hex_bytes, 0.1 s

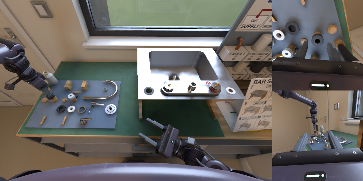R 38 463 159, -86 -19 46, 47 0 88, 57. L -517 543 397, 0 100 0, -86 0 50, 52. Base. Head 0 53. Camera 646, 0 80 60, 100 0 0

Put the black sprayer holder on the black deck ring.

8008008008008008007A87FF7F486280080080085D800800800800800
